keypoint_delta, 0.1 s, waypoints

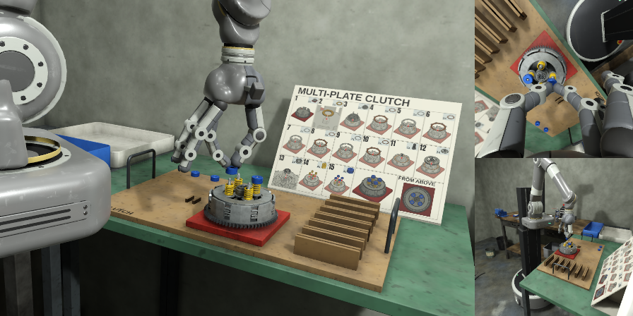R 1 206 796, 0 100 0, -94 0 -35, 0, tips 0 -14 176, 30 96 176, 0 8 178, -30 96 176. Camera 360, 2 25 97, 100 -7 0

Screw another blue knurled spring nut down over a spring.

R498504501500500500500500498t500509496i500500500m500485493r500500500
